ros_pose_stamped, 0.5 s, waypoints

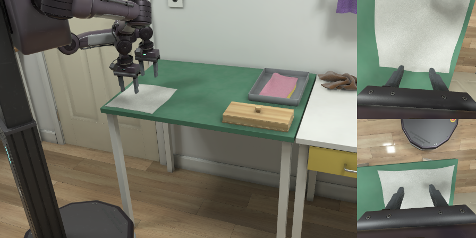R 401 77 84, 1 0 -100, -54 84 0, 59. L 561 173 83, -1 0 -100, -53 85 0, 60. Base. Camera -323 -1469 862, 46 74 -49, 82 -56 -7
right_pose: {position: {x: 0.4008, y: 0.0769, z: 0.0843}, orientation: {x: -0.279, y: 0.960, z: 0.001, w: 0.004}}
right_gripper: {position: 0.0595}
left_pose: {position: {x: 0.5613, y: 0.1733, z: 0.0831}, orientation: {x: 0.278, y: -0.961, z: 0.000, w: 0.003}}
left_gripper: {position: 0.0602}
base: {forward: 0.0000, left: 0.0000, turn_left: 0.000}

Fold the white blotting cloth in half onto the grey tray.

right_pose: {position: {x: 0.4031, y: 0.0779, z: 0.0122}, orientation: {x: -0.278, y: 0.960, z: 0.000, w: 0.001}}
left_pose: {position: {x: 0.5668, y: 0.1735, z: 0.0116}, orientation: {x: 0.278, y: -0.961, z: 0.000, w: 0.000}}
base: {forward: 0.0000, left: -0.0001, turn_left: 0.000}
